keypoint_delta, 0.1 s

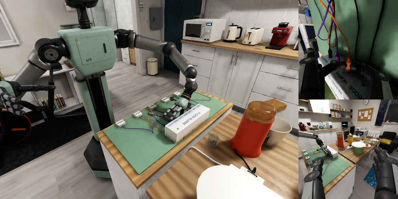R -407 243 440, 98 15 -10, -9 -8 -99, 126, tips 0 -75 145, 23 74 147, 0 74 147, -23 74 147. L 132 584 692, -48 72 -51, 57 69 45, 5, tips 0 12 128, 23 -89 140, 0 -10 130, -23 -78 145. Base. Camera 624, -2 53 85, 100 4 0

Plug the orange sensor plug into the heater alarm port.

R500500500 L505499495498497496503503501t500481486i500500500m500530475r500500500
